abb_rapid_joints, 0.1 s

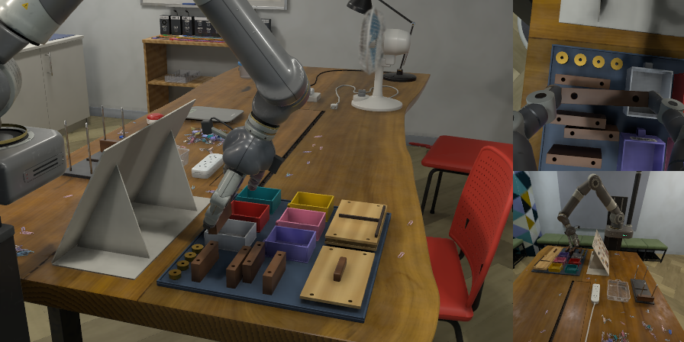R joints 58 38 -18 106 -4 76 -111, 216 -387 138, -3 44 -90, 100 7 0, 94, tips 0 -53 177, 30 126 155, 0 65 178, -30 126 156. Torso joints 752. Base. Camera -765 -787 609, 89 30 -35, 32 -95 0
MoveAbsJ [57.9,38.0,-17.7,105.8,-4.1,76.5,-111.4], vmax, fine, tool0;
g_MoveTo 94.3;
Set_thumb [0.0,-52.6,177.1];
Set_index [30.3,126.2,155.5];
Set_middle [0.0,65.0,178.2];
Set_ring [-30.3,125.9,155.8];
Set_torso [751.7];
Set_base [0.0,0.0,0.0];

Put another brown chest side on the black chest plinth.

MoveAbsJ [52.2,29.9,-17.6,110.2,-6.1,75.0,-107.7], vmax, fine, tool0;
g_MoveTo 79.8;
Set_thumb [0.0,-37.5,175.7];
Set_index [30.3,125.8,155.8];
Set_middle [0.0,45.7,178.6];
Set_ring [-30.3,126.0,155.7];
